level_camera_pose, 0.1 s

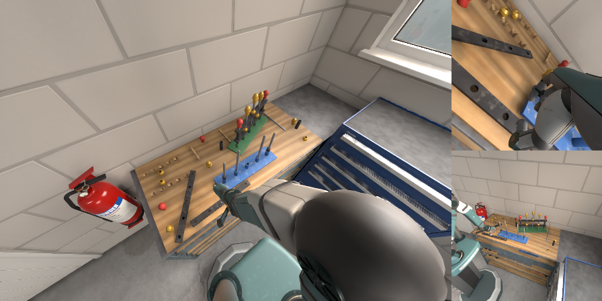R -14 698 230, 8 100 5, -59 1 81, 23, tips 16 20 106, 17 73 107, 6 44 74. Base. Head 53 54. Camera 763, 0 81 58, 100 0 0
R497675308508600505441501581023t500500500i500500500m500500500 B500500500 E500500

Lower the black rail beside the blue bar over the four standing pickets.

R497677308508599506441500581020t500503500i500496500m500500498
